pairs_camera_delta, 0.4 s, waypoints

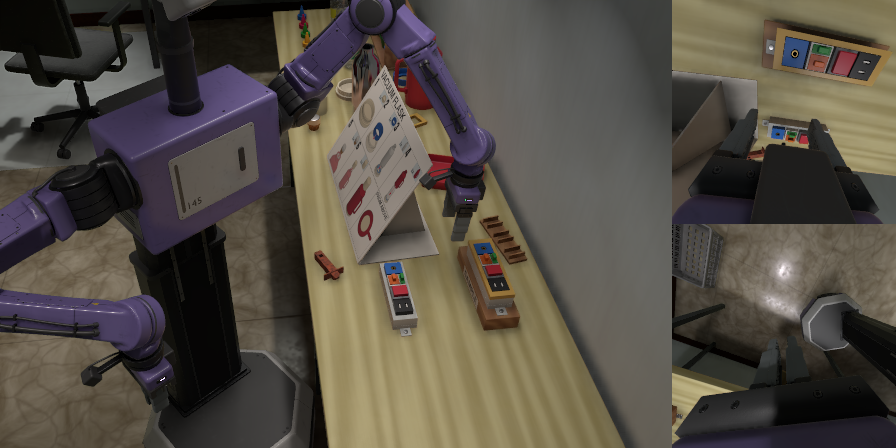R -317 311 1216, 0 75 66, -68 -49 55, 13. L 262 -1 1529, -8 75 65, 11 66 -75, 72. Base. Camera 1185, 0 -75 -67

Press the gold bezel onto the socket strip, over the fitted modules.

R: position x=+0 y=+0 z=+0 rotation rx=+0.0 ry=+0.0 rz=+0.0 | L: position x=+77 y=-118 z=+46 rotation rx=+0.2 ry=+1.5 rz=-0.4 | base forward=+0 left=+0 turn_left=+0.0
